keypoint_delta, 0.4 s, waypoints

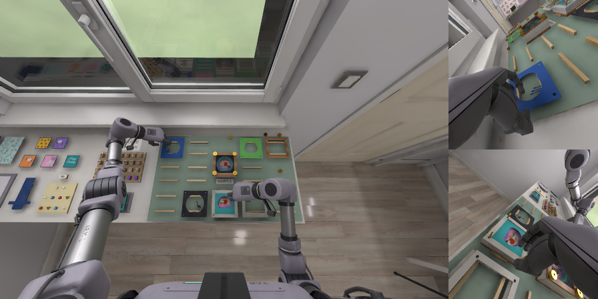R 68 724 46, -4 100 0, -100 -4 -2, 25, tips 15 26 124, 22 67 125, 5 66 125, -11 39 63, -27 39 55. L -346 776 332, 0 100 0, -99 0 -17, 21, tips 15 -22 108, 23 -71 110, 5 -44 74, -11 -40 66, -27 -38 59. Base. Head 0 69. Camera 814, 0 93 36, 100 0 0

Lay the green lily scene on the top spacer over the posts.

R564489650510497493519502503t500500500i500500500m500500500r500500503l500499504 L500500500496500500505500501t500500500i500500500m500500500r500500500l500500500 B500500500 E499500
